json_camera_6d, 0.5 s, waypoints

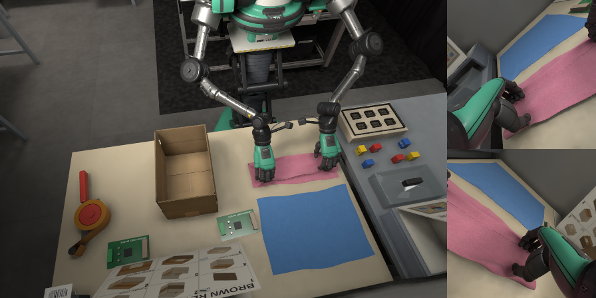R 167 88 990, 0 53 85, 18 83 -52, 41, tips 15 20 123, 21 76 125, 4 76 125, -12 76 122, -28 78 109. L 387 49 1015, 1 55 84, -17 -83 54, 38, tips 15 -22 123, 21 -75 125, 4 -76 125, -12 -75 122, -27 -77 109. Base. Camera 1711, 0 -51 -86
{"right": {"position": [0.167, 0.088, 0.990], "rotation": [0.984, -0.147, 0.096, 0.176, 0.834, -0.523], "gripper": 0.041, "thumb": [0.015, 0.020, 0.123], "index": [0.021, 0.076, 0.125], "middle": [0.004, 0.076, 0.125], "ring": [-0.012, 0.076, 0.122], "little": [-0.028, 0.078, 0.109]}, "left": {"position": [0.387, 0.049, 1.015], "rotation": [-0.986, 0.145, -0.086, -0.168, -0.825, 0.539], "gripper": 0.038, "thumb": [0.015, -0.022, 0.123], "index": [0.021, -0.075, 0.125], "middle": [0.004, -0.076, 0.125], "ring": [-0.012, -0.075, 0.122], "little": [-0.027, -0.077, 0.109]}, "base": [0.000, 0.000, 0.000]}

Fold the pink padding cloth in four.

{"right": {"position": [0.165, 0.089, 0.992], "rotation": [0.985, -0.145, 0.098, 0.175, 0.838, -0.516], "gripper": 0.068, "thumb": [0.015, 0.004, 0.124], "index": [0.021, 0.087, 0.125], "middle": [0.003, 0.086, 0.126], "ring": [-0.012, 0.081, 0.122], "little": [-0.028, 0.083, 0.109]}, "left": {"position": [0.387, 0.049, 1.017], "rotation": [-0.986, 0.146, -0.083, -0.168, -0.829, 0.534], "gripper": 0.067, "thumb": [0.015, -0.002, 0.124], "index": [0.021, -0.082, 0.126], "middle": [0.004, -0.083, 0.125], "ring": [-0.012, -0.080, 0.122], "little": [-0.027, -0.083, 0.109]}, "base": [0.000, 0.000, 0.000]}
